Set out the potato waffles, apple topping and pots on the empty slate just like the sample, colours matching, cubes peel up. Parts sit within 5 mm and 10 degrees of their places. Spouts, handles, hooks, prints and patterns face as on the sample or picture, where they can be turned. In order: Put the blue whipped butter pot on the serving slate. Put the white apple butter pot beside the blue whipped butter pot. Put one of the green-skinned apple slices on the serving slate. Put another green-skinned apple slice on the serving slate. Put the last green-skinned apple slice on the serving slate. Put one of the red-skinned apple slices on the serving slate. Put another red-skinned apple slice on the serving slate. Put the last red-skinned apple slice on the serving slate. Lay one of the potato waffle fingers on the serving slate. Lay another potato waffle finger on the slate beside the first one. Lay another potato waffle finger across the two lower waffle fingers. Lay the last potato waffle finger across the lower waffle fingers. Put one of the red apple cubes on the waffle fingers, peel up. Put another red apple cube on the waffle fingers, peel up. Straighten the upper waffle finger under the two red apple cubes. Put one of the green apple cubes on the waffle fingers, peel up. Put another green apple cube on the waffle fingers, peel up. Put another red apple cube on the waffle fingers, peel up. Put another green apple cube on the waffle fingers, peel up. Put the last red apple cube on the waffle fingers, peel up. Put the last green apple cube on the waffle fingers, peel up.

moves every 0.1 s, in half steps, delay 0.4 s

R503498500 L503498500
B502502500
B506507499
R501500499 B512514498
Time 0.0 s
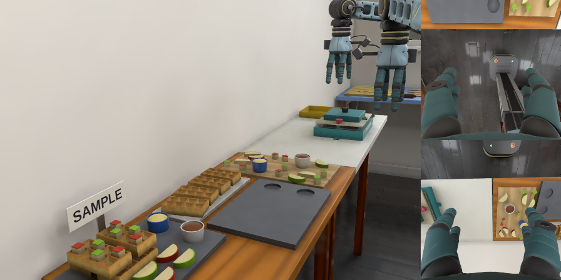C516 R606545576500600500449500414112t519434631i519566631m481566631r481434631e681501587 L605548481500600500551500586112t519566631i519434631m481434631r481566631e604506406

B519520497
B525527496
B530533495
B535537495
B539541494
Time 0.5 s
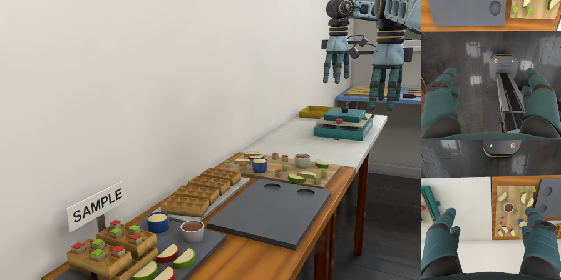C516 R602545576500600500448500414112t519434631i519566631m481566631r481434631e677501585 L601548480500600500551500586112t519566631i519434631m481434631r481566631e600506405

B542545493
L501500499 B544548493
B546549493
B546549493
B546549493
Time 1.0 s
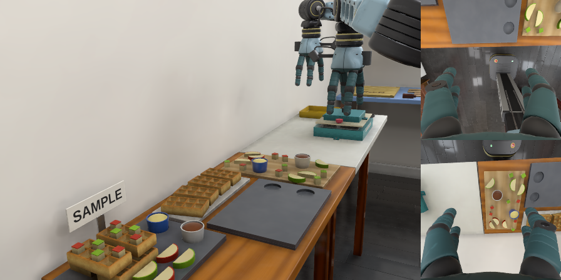C516 R577545570500600500447500415112t519434631i519566631m481566631r481434631e655502579 L574548475500600500553500585112t519566631i519434631m481434631r481566631e574506400

B545549493
B543547493
B540543494
B537539495
B533535495
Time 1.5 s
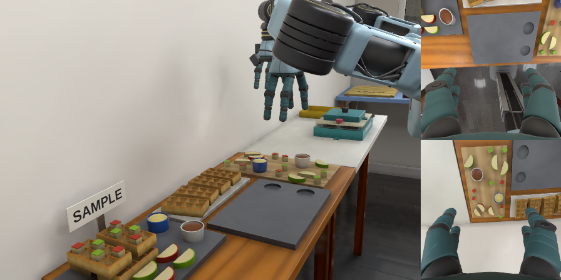C516 R543545563500600500444500417112t519434631i519566631m481566631r481434631e622501570 L538548468500600500555500583112t519566631i519434631m481434631r481566631e536506394

B528530495
B522524496
B516517498
B510511499
hold
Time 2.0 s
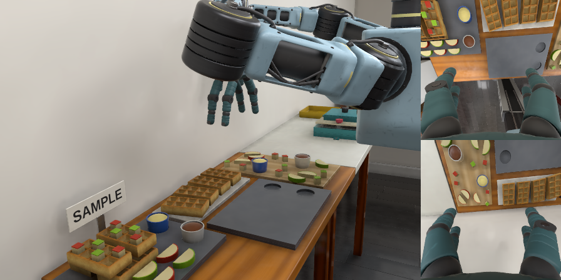C516 R516545558500600500442500418112t519434631i519566631m481566631r481434631e594501564 L508548463500600500557500582112t519566631i519434631m481434631r481566631e504506389

hold
hold
Lt500502499i500498499m500498499r500502499
Lt500509496i500491496m500491496r500509496
Lt500519489i500481489m500481489r500519489
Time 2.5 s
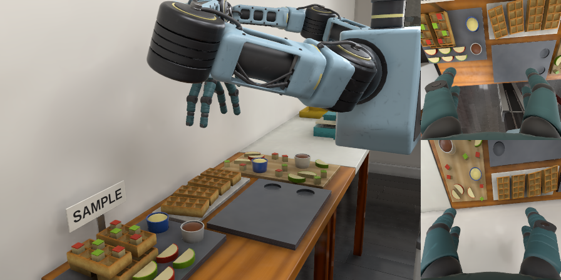C516 R507545557500600500442500419112t519434631i519566631m481566631r481434631e584501562 L500548462500600500558500582112t519566631i519434631m481434631r481566631e492506387

Lt500524484i500476484m500476484r500524484
Lt500519486i500480485m500480485r500520485
hold
Li500494495m500494495r500506495
hold
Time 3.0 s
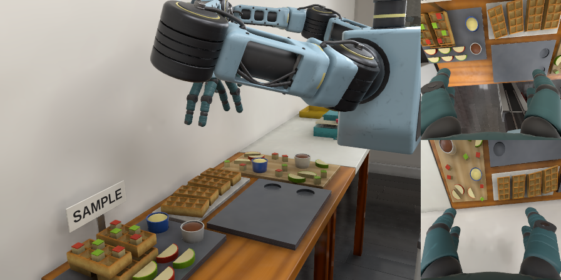C516 R508545557500600500442500419112t519434631i519566631m481566631r481434631e584501561 L500548462500600500558500582112t519580624i519422625m481422625r481578625e493506387

hold
R504504499t500512500i500488500m500488500r500512500 L500502497500502500500t500487509i500513509m500513509r500487509
R510512499 L496504496500508500500i500513509m500513509r500487509
R521532499t500511500i500489500m500489500r500511500 L486512488500520500500t500487508i500513508m500513508r500487508
R533554500500498500500t500510499i500490499m500490499r500510499 L474520484500534500500t500489507i500510506m500510506r500490506
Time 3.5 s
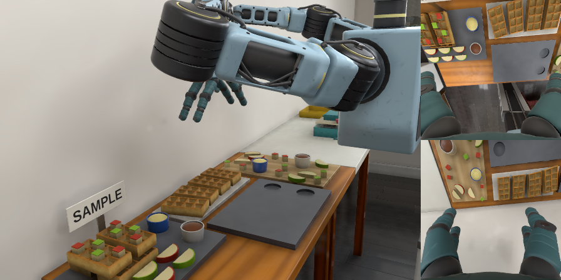C516 R508545557500600500442500419112t519434631i519566631m481566631r481434631e584501561 L500548462500600500558500582112t519594613i519408614m481408614r481593614e493506387

R544580500500496500500t500511500i500490500m500490500r500510500 L460530475500550500500t500490506i500508505m500508505r500491505
R552598500t500511500i500489500m500489500r500511500 L450536470500562500500t500494504i500507504m500507504
R558608501500496500500t500510500i500489500m500489500r500511500 L445540464501568501500t500496502i500506503m500506503r500494503
R559612499500496500500t500504500i500491500m500491500r500504500 L442542464501572501500t500494502i500510504m500510504r500491504
R559614499499496499500t500504500i500496500m500496500r500504500 L442542464500572503500t500499501i500502502m500502502r500498502
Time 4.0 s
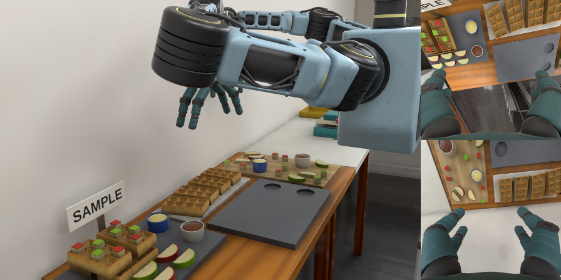C516 R511552557500600500442500418083t519451631i519550631m481550631r481450631e587503564 L497551460500600500568500573112t519577625i519422624m481422624r481578624e493508385

R559614499499496499500i500497500m500497500r500503500 L442542464499572501500t500495502i500507503m500507503r500494503
R558614501500496500500t500510498i500487498m500487498r500515498 L445542464499572501500t500502499i500498499m500498499r500502499
R555610500499496501500t500503499i500496499m500496499r500504499 L445542464500570500500t500502499r500502499
R551600499t500498500i500501500m500501500r500499500 L449538469501562501500t500503499
R542588499500498500500e517528506 L456532473500554503500
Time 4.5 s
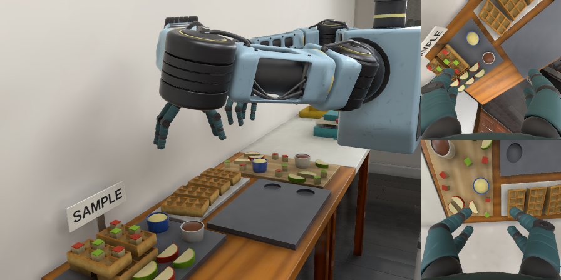C516 R523576558500600501445501417061t519462631i519539631m481539631r481460631e597512572 L484560453501600500595499530112t519570629i519431629m481431629r481569629e495514378

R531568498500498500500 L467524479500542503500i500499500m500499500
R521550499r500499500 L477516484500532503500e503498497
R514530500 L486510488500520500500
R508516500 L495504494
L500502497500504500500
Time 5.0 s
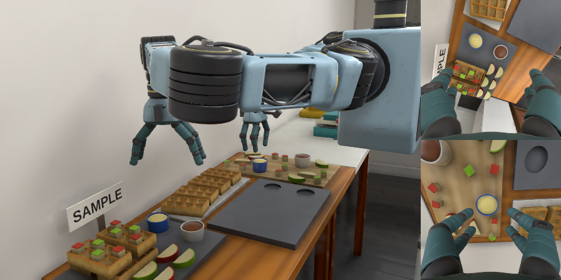C516 R533598558500600500447500415056t519463631i519536631m481536631r481464631e605521575 L473568446501600500599499483112t519571628i519430628m481430628r481571628e497519374

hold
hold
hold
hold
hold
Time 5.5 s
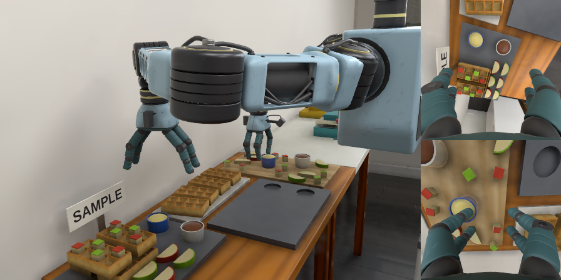C516 R535603558500600500447500415057t519463631i519536631m481536631r481463631e606523576 L470570444500600500596500472112t519571628i519429628m481429628r481571628e498519373

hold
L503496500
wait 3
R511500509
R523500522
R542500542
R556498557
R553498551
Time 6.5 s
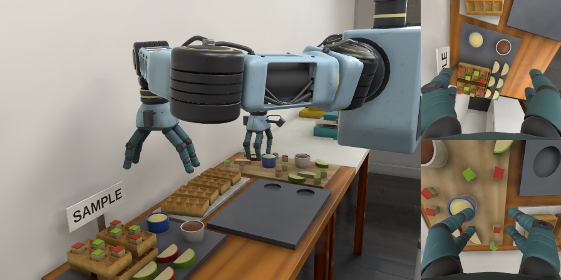C516 R535603558500600500447500415057t519463631i519536631m481536631r481463631e606523576 L470570444500600500596500472112t519571628i519429628m481429628r481571628e498519373

R538498538
R521500519 L501500499
hold
hold
hold
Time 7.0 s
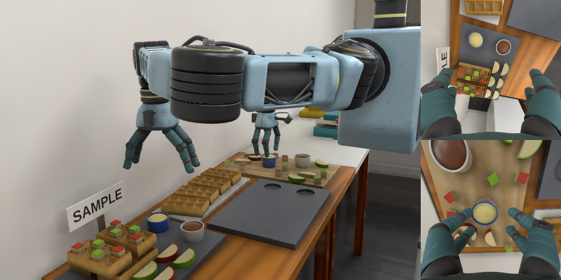C516 R544603567500600500447500415057t519463631i519536631m481536631r481463631e615523577 L470570444500600500596500472112t519571628i519429628m481429628r481571628e498519373

hold
hold
R501498499
hold
R500496497
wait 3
R504510499
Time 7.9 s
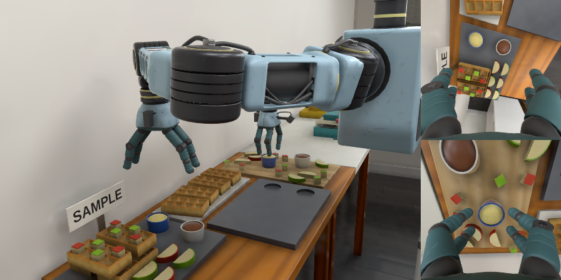C516 R545603569500600500447500415057t519463631i519536631m481536631r481463631e617523577 L470570444500600500596500472112t519571628i519429628m481429628r481571628e498519373

R504520499
R504528499
R501532499
R501528499
R501520499
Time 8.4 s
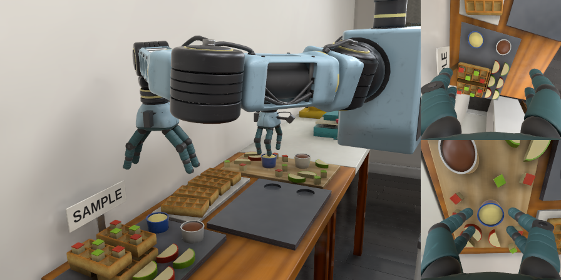C516 R545604568500600500447500415057t519463631i519536631m481536631r481463631e617523577 L470570444500600500596500472112t519571628i519429628m481429628r481571628e498519373

R503512500
hold
hold
hold
Rt500506500i500494500m500494500r500506500
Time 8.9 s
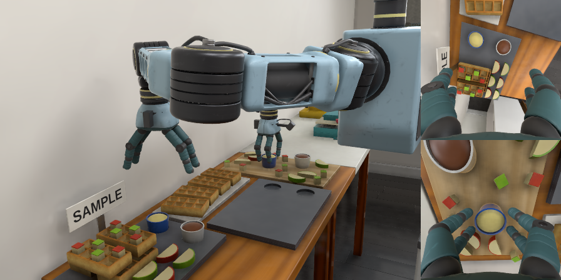C516 R545610568500600500447500415057t519463631i519536631m481536631r481463631e616525577 L470570444500600500596500472112t519571628i519429628m481429628r481571628e498519373

Rt500512500i500488500m500488500r500512500
Rt500509500i500492500m500492500r500508500
Rt500504499i500494499m500494499r500506499
Rt500506498i500489497m500489497r500511497
Rt500506499r500510498
Rt500506499r500510498
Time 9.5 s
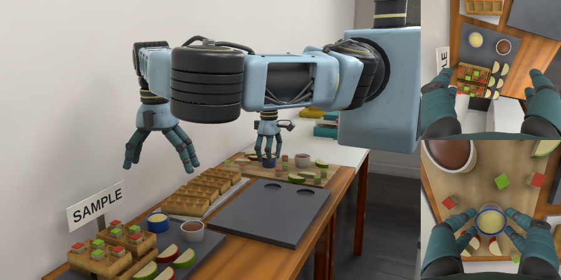C516 R546610568500600500447500415043t519471631i519530631m481530631r481470631e616526577 L470570444500600500596500472112t519571628i519429628m481429628r481571628e498519373

R501492499
R499486493t500504500i500494499m500494499r500506499
R487476477500498500500
R475468455
R461466429m500494499e451484494
R455470405500498500500i500493499m500493499r500507499e437488488
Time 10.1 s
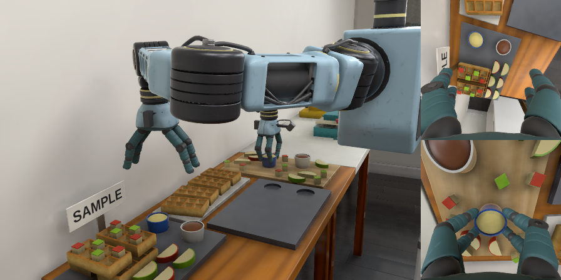C516 R545610568500600500447500415037t519473630i519526631m481526631r481473631e616526577 L470570444500600500596500472112t519571628i519429628m481429628r481571628e498519373

R461480385t500505498i500492498m500492498r500509498e431488485
R475488376500498500500t500506498i500491498m500491498r500510498
R492496374
R508502377499498501500t500505499r500509498
R521508390499498501500
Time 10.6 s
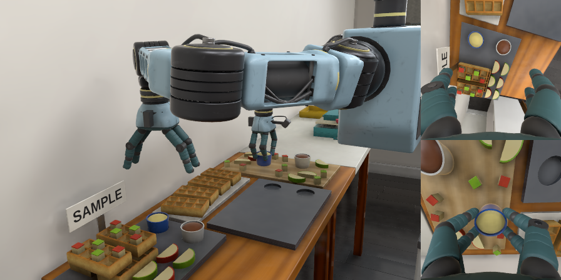C516 R539604555500600500448500414037t519473631i519527631m481527631r481473631e609523576 L470570444500600500596500472112t519571628i519429628m481429628r481571628e498518373

R527512406
R525514430
R523514451
R515512472
R509508486
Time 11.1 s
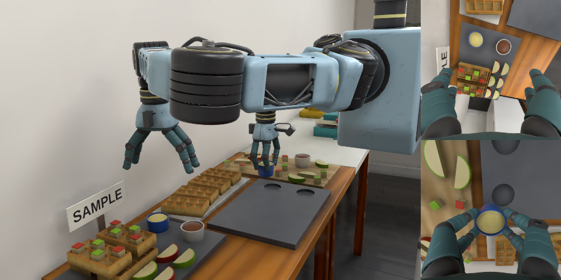C516 R538604530500600501449501414037t519474630i519527631m481527631r481473631e597523573 L470570444500600500596500472112t519571628i519429628m481429628r481571628e498519373

R504504496
hold
hold
R503498500500498500500
hold
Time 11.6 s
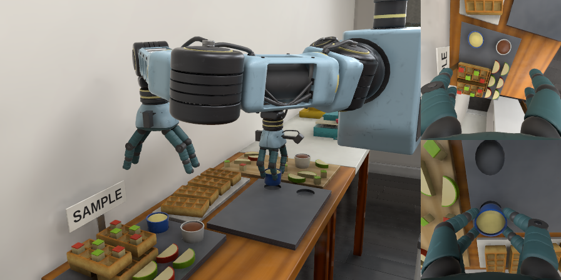C516 R541607521500600500449500414037t519474630i519527631m481527631r481473631e593525571 L470570444500600500596500472112t519571628i519429628m481429628r481571628e498519373

hold
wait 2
R503500500
R504500502
hold
hold
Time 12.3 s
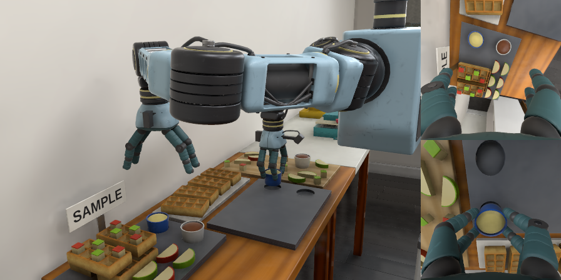C516 R542607521500600500450500413037t519474630i519527631m481527631r481473631e593525571 L470570444500600500596500472112t519571628i519429628m481429628r481571628e498519373

hold
R501506501
R501512501500502500500
R501518501
R501520501
R503518500
R503512500
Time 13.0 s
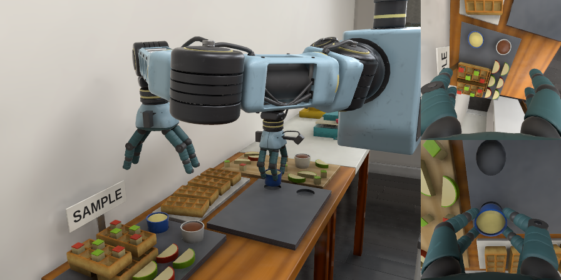C516 R542608522500600500450500413037t519474630i519527631m481527631r481473631e593526571 L470570444500600500596500472112t519571628i519429628m481429628r481571628e498519373

R503506500
hold
hold
R503500500
hold
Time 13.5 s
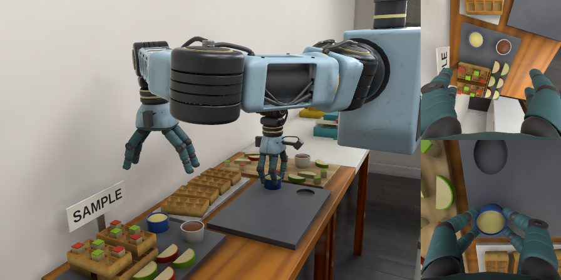C516 R541611522500600500449500414037t519474630i519527631m481527631r481473631e593528571 L470570444500600500596500472112t519571628i519429628m481429628r481571628e498519373

hold
Rt500503500i500495499m500495499r500505499
Rt499500500i500499500m500501500r500499500
Rt500498500i500502500m500502500r500498500
Rt500496500i500504500m500504500r500496500
Rt500494500i500507500m500506500r500494500
Rt500494500m500506500r500494500
Rr500496500
Rt500499500m500502500
R503496500
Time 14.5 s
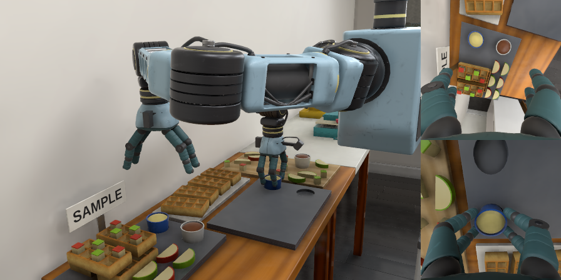C516 R542612522500600500449500414041t519471631i519529631m481529631r481471631e593528571 L470570444500600500596500472112t519571628i519429628m481429628r481571628e498519373

R503492500
R504474502
R506450503e508470506
R510422510
R518402519
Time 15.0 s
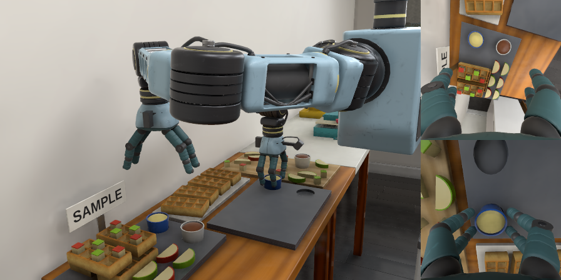C516 R542612522500600500449500414052t519466631i519534631m481534631r481466631e593528571 L470570444500600500596500472112t519571628i519429628m481429628r481571628e498519373

R531396536
R546406558500502500500
R562430579
R573462593
R580492598499502499500
